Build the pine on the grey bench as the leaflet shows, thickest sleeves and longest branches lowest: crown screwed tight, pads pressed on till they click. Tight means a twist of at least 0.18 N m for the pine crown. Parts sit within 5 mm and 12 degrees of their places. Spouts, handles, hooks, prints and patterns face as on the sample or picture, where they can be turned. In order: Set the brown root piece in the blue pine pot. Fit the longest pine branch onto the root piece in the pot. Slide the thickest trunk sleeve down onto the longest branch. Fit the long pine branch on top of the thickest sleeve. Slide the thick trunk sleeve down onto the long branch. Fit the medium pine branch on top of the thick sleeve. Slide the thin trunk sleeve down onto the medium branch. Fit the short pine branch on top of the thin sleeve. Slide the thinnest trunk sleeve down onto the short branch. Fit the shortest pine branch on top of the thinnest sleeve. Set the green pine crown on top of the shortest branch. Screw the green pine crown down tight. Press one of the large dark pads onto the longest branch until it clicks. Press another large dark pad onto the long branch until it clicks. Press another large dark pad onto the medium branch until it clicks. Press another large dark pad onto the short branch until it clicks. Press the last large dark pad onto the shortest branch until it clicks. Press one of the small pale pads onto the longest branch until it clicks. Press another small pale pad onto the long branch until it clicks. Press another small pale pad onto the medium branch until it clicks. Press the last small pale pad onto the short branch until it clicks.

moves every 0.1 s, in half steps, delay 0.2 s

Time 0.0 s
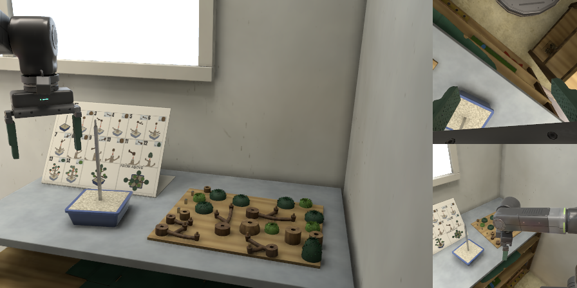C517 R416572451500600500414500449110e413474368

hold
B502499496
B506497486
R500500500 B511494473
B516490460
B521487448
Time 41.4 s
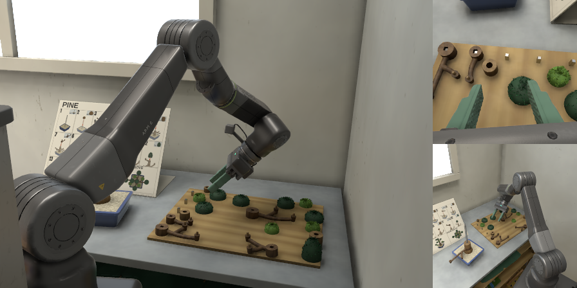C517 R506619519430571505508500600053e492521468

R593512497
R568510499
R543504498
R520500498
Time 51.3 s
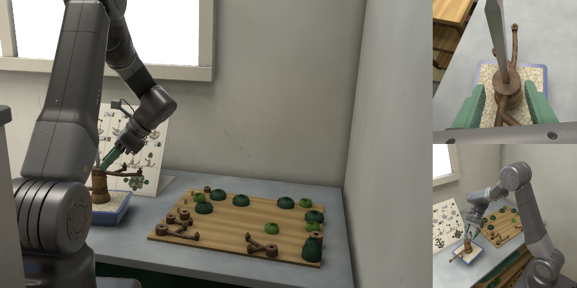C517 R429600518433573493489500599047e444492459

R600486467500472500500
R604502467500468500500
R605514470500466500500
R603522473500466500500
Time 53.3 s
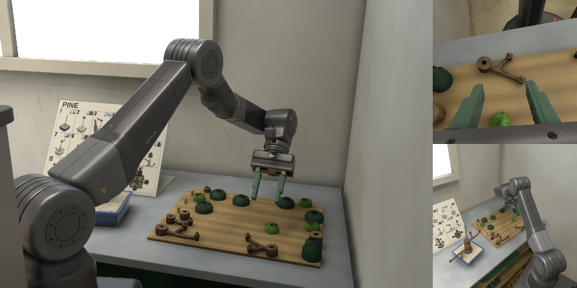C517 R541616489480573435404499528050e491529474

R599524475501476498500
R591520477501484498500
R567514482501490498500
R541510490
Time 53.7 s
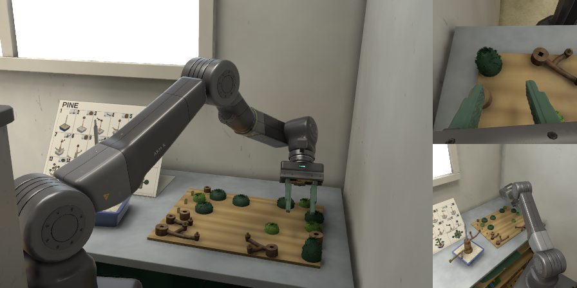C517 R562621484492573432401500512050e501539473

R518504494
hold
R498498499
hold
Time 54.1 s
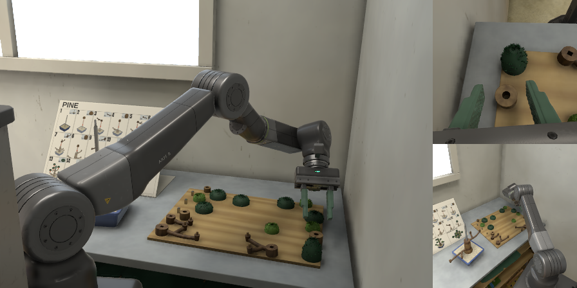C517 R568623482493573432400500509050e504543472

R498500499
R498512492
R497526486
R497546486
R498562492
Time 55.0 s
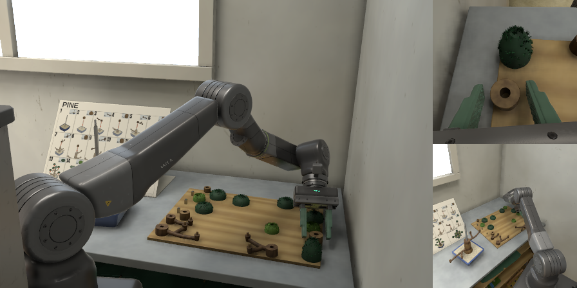C517 R568637480494573432400500509050e506550473

hold
R497498498500500500481
hold
hold
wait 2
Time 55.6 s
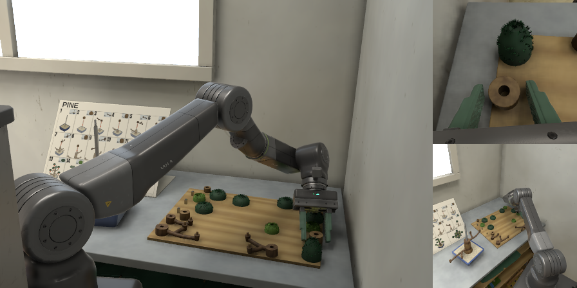C517 R568638480494573432400500509048e506550474

R499498497500500500494
hold
hold
hold
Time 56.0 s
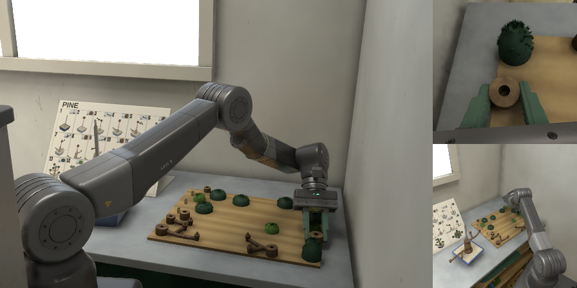C517 R568638480494573432400500509033e506550473

hold
hold
hold
R496496500
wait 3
R499486497
R498470499
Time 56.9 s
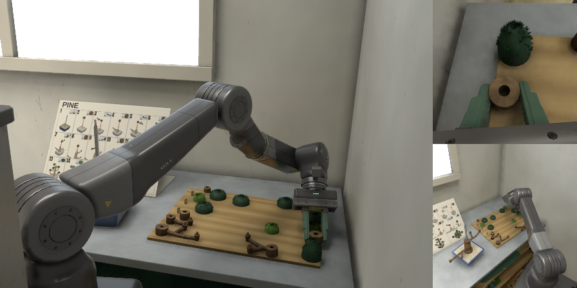C517 R568638480494573432400500509033e506550474

R497448498
R491430499500502500500
R472416500500510500500
R451412501500520500500
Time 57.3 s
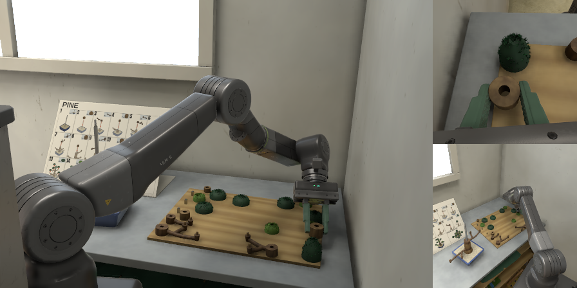C517 R567628480493573432400500510033e504543472

R432420501500528500500
R422434502500534500500
R416446503499538502500
R412454503499540502500
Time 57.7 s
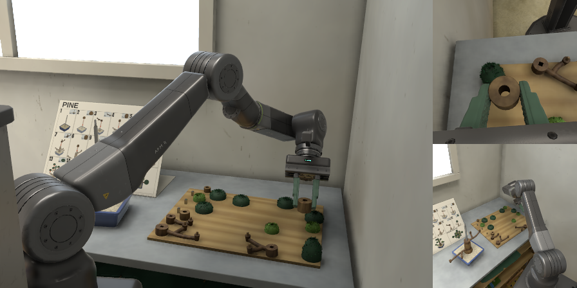C517 R554611481481574435404500528033e498529469

R409460504499540502500
R407464503500538500500
R406468504500538500500
R405468506502540501500
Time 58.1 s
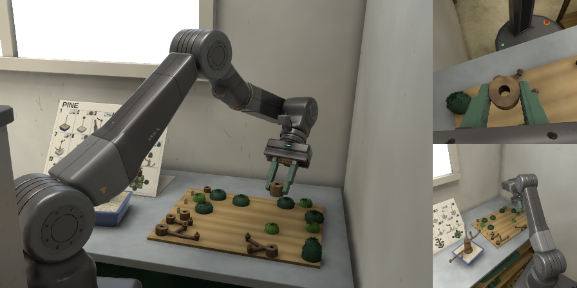C517 R536603482464573442416500554033e491518465

R406468509502540501500
R408468510500538500500
R407468512499538502500
R407466514499540502500
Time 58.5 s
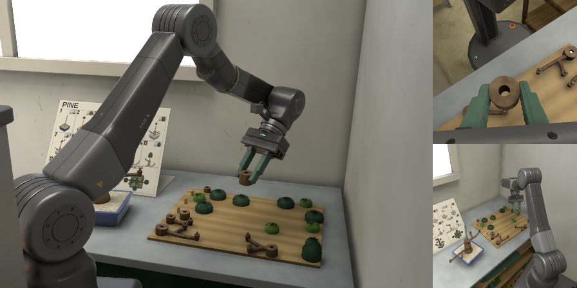C517 R516596484449573455434500575033e483506459

R411466516502540501500
R410466518502538501500
R410464521500538500500
R411464524500540500500
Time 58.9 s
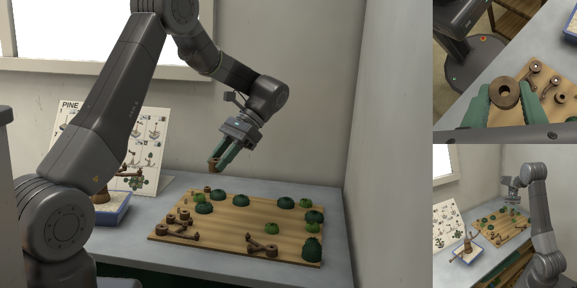C517 R497589487438573471458500591033e474496452

R413464525500540500500
R415464526500538500500
R414462530502538501500
R416462531502538501500
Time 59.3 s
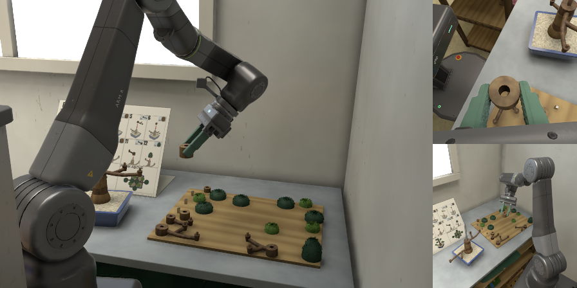C517 R479582493433573489485500599033e463487443

R418464532500538500500
R417466534500538500500
R417466537502538501500
R418464539502538501500
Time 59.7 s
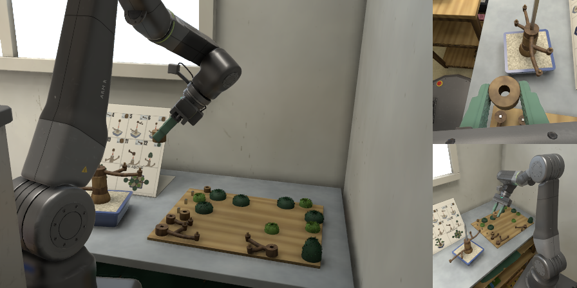C517 R461574500432573508513500599033e452480433

R419464542500538500500
R419466545500536500500
R421468546500530500500
R426468546502522501500
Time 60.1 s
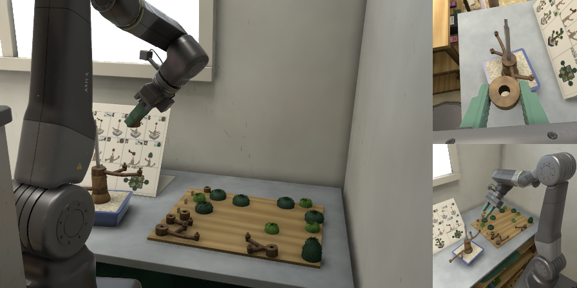C517 R444567510437573526539500592033e442476423

R442476535502512501500
R463484522
R484492511
hold
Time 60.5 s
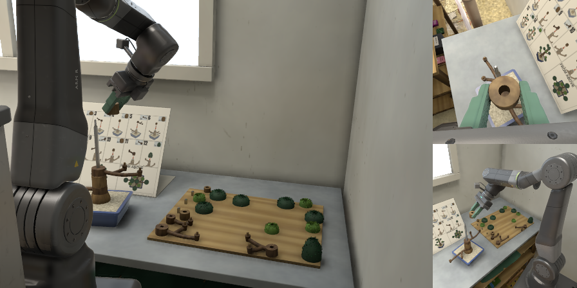C517 R431562517440573533549500587033e438475420

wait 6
R501500498
hold
hold
hold
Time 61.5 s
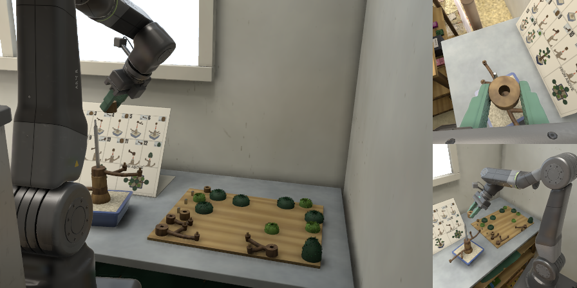C517 R431562518440573533549500587033e438475420

R483502501
R466506503
R450514505
R448522506
R463528503
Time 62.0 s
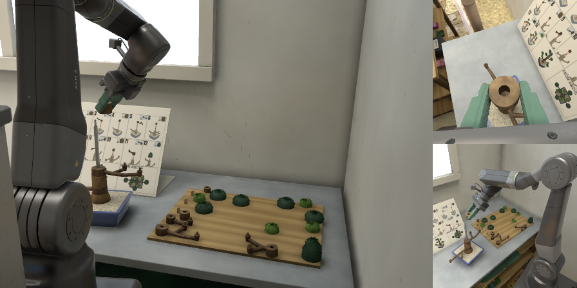C517 R425564519440573533549500587033e437475420

R483530501
R496530500
R501534498
R501544498
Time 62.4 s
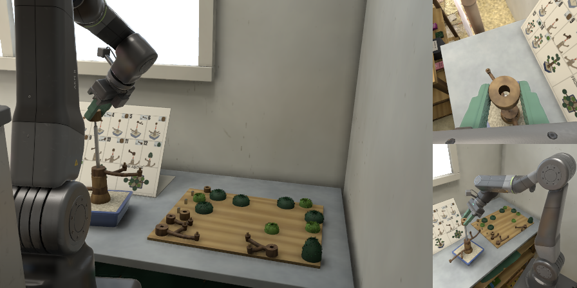C517 R419570520440573533549500587033e436476424

R500556500
R500572500
R501584498
R501588498
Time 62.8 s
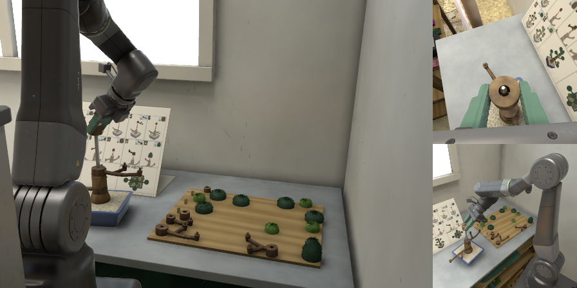C517 R420582520440573533549500587033e437478431

R499584497
R499566497
R499542497
R501518498
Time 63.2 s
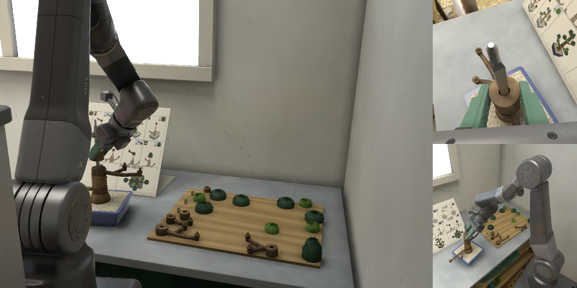C517 R420600520440573533549500587033e439483444

hold
hold
hold
hold
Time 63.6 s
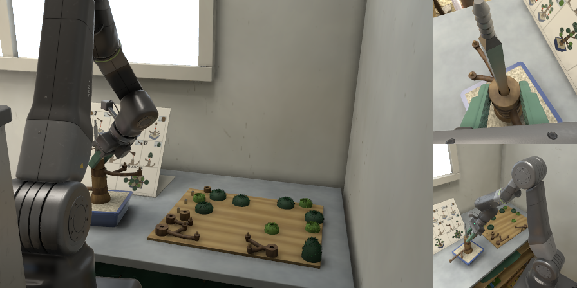C517 R420602520440573533549500587033e439484446

R498500499500500500511
hold
hold
hold
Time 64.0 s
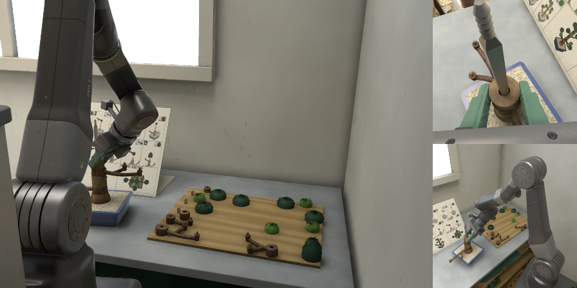C517 R420603520440573533549500587033e439484446

hold
hold
R512494491
R526486483501502498504
R549480469499506497500
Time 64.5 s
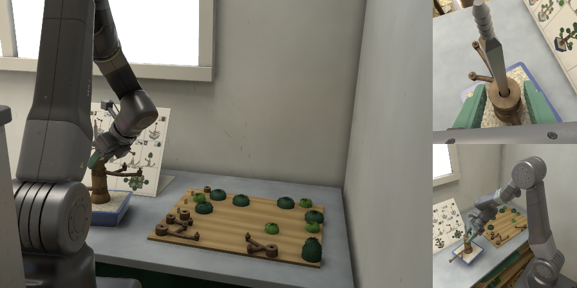C517 R420602519440573533549500587044e440484446

R568480457498512496500
R582494449496522495500
R587516445493530491500
R586536447492534490500
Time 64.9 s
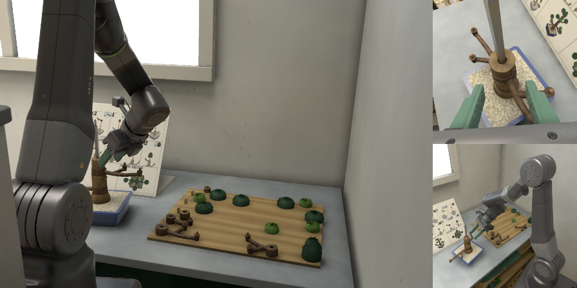C517 R434599511445575538557500582048e443480437

R583550452492534490500
R579562454492534490500
R577566458490534489500
R573562460491530492500
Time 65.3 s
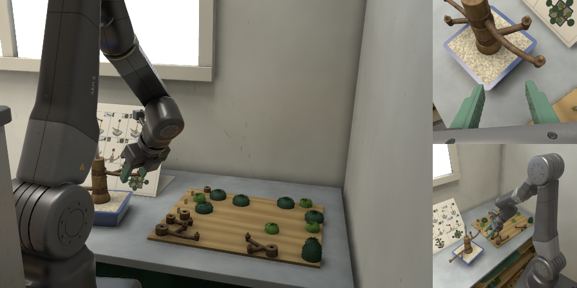C517 R452609501461580545575500566048e449480435

R566556465493524496500
R549542473495514497500
R532526482
R515512490
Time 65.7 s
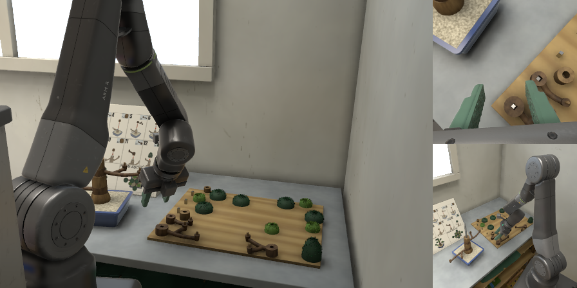C517 R466621493472584546586501551048e458484441

hold
hold
hold
hold
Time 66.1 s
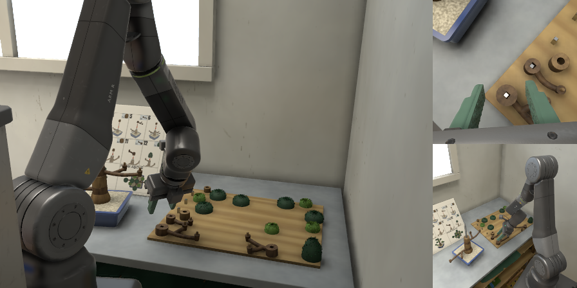C517 R468623492472584546586500551048e460485442

hold
R497498501
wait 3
R499512497500502500500
R499530497500504500500
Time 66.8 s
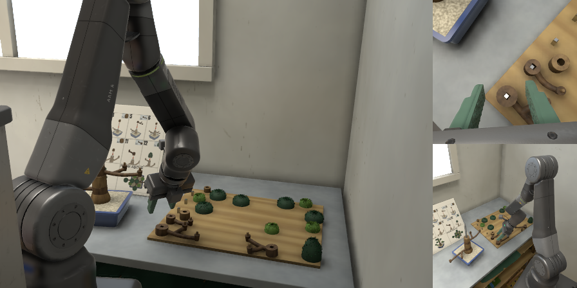C517 R468623492472584546586500551048e459485442

R500552500500504500500
R500564500501504498500
R499556497
R499536497
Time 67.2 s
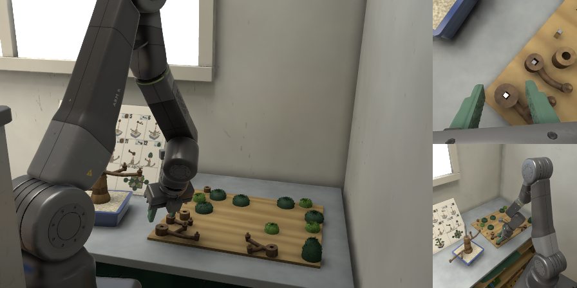C517 R468633493474584547587500549048e466491450

R498516499
R498504499
hold
R499498497500500500481
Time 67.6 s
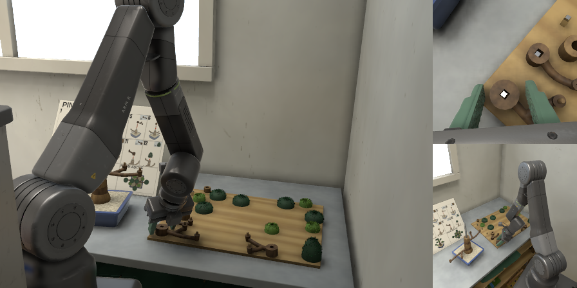C517 R468638492474584547587500549048e470495454

hold
R498500499
hold
R498498499500500500493
hold
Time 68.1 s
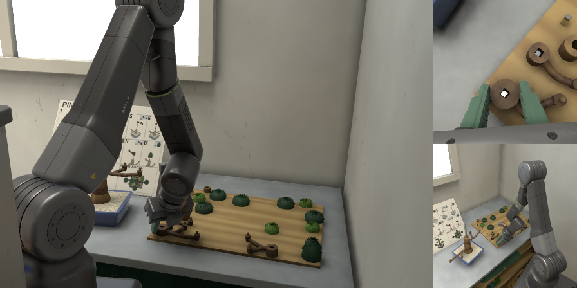C517 R468638492474584547587500549033e470495454

hold
R498486499
R498470499
R497446501500498500500
R495430501500492500500
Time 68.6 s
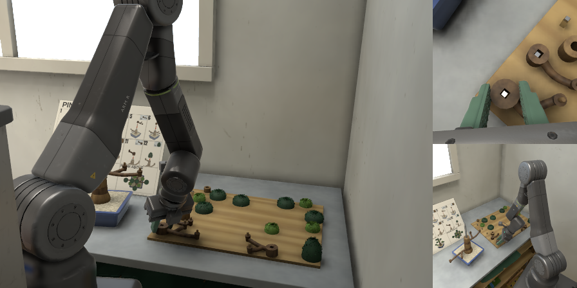C517 R468635492474584547587500548033e468493452

R489428503500480500500
R485434505500470500500
R483440509500464500500
R479444511500462500500
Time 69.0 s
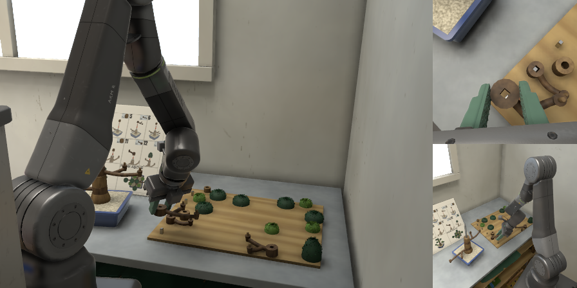C517 R466620493468584543580500560033e458485441

R476448513500462500500
R472452516500462500500
R472452516500460500500
R469452516500460500500
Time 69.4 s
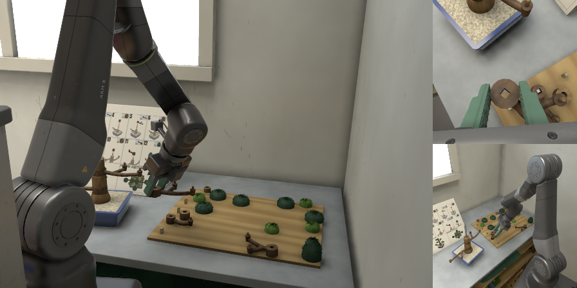C517 R461609496457584532560500580033e453482437

R468454518500462500500
R468454518500462500500
R468454518502460501500
R468456518502460501500
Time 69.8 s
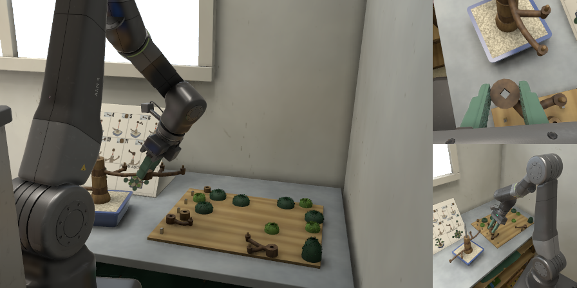C517 R455599500450585518534500594033e449481436

R468458518500462500500
R468456518500462500500
R467456520500462500500
R467458520500462500500
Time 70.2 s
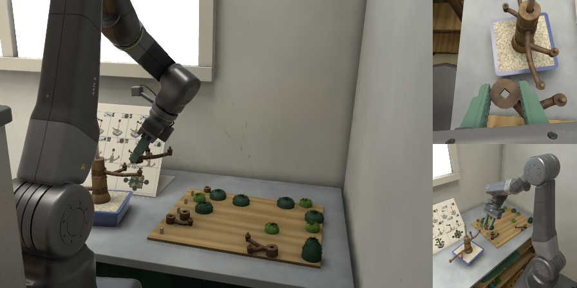C517 R448590504447585503506500600033e445481438

R465458519500462500500
R465456519500462500500
R468456518500460500500
R470458519500460500500
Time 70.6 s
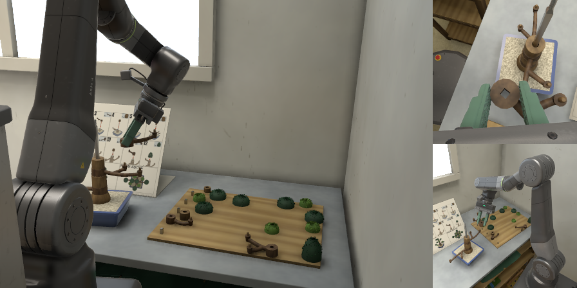C517 R441581509449585488477500597033e442482442

R470458519500462500500
R468456518500462500500
R467454520500464500500
R466452522501468503500
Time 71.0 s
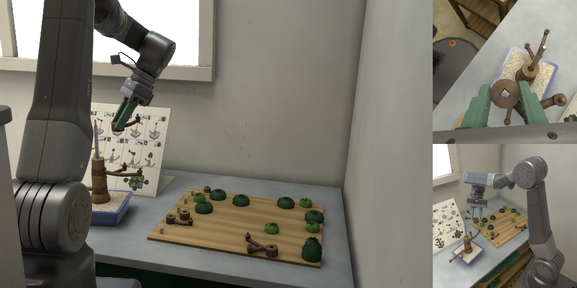C517 R435572514455585473450500586033e438484446

R471460517501480503500
R478468513500490500500
R488482504
R496494500
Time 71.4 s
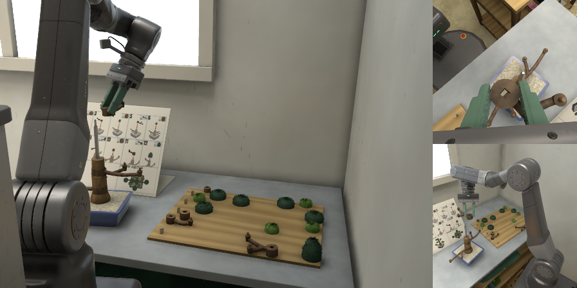C517 R429563518459585466436500577033e435486450

hold
hold
hold
hold
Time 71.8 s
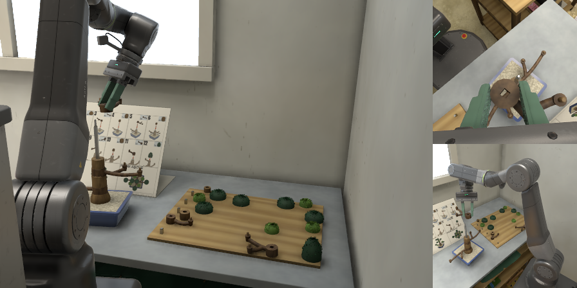C517 R428562518459585466436500577033e435486450

R502498497
hold
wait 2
R487502499501500498500
R473508498504500498500
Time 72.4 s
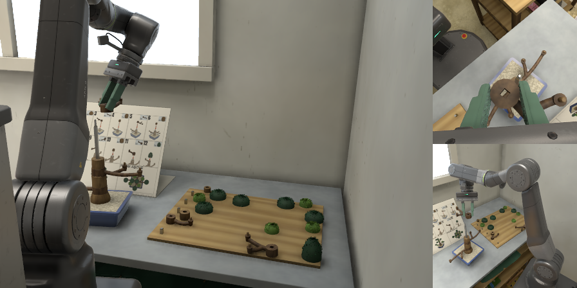C517 R428562518459585466436500577033e435486450

R464516497505500496500
R462522498505500496500
R473526498
R489526498501502498500
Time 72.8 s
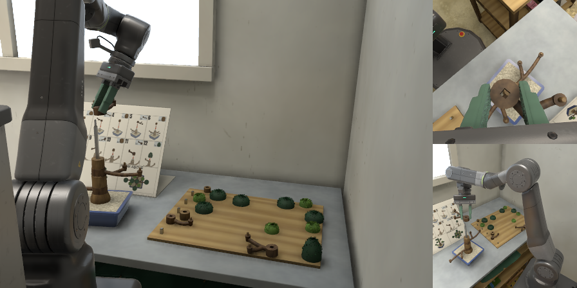C517 R422566518462587468436500577033e432485449

R499526497
R501528498
R501532498
R501538498
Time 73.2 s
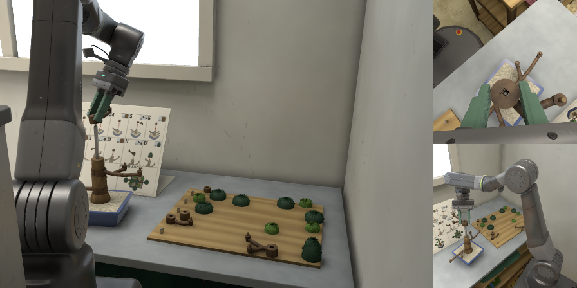C517 R420572518462587469437500577033e431486450

R501554498
R501568498
R501576498
R501572498
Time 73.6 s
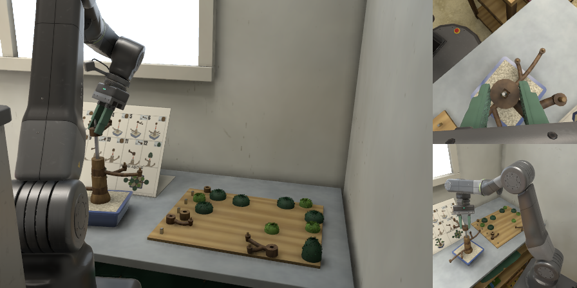C517 R420583518462587469437500577033e431488455

R501552498
R502532497
R502514497
hold
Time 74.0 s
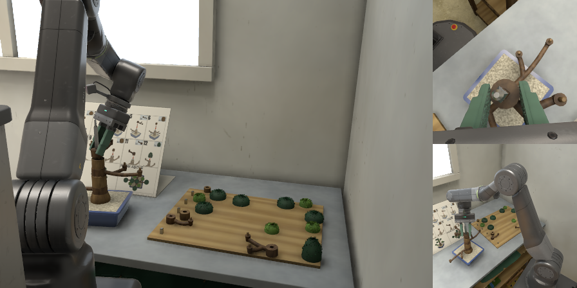C517 R420595518462587469437500577033e431492460

R501500498
hold
R501500498500498500510
hold
R501502498
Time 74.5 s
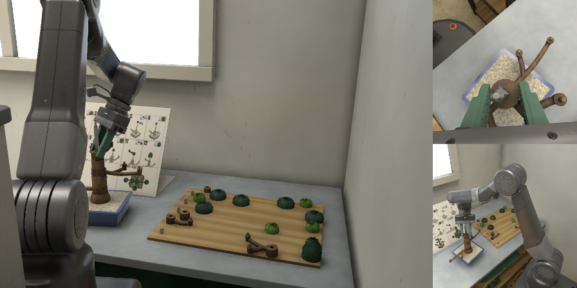C517 R420596518462587469436500577033e431492460

hold
hold
hold
hold
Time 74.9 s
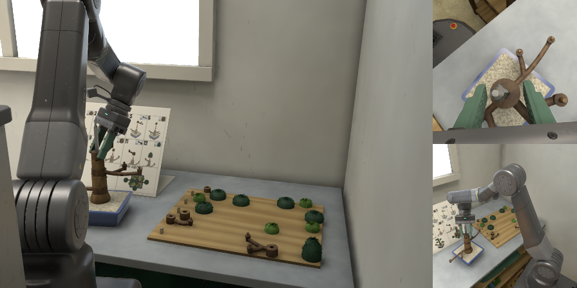C517 R420596518462587469436500577043e431492460

R507486504
R517474510500500500493
R532466517
R546464521
R568474520500502500500
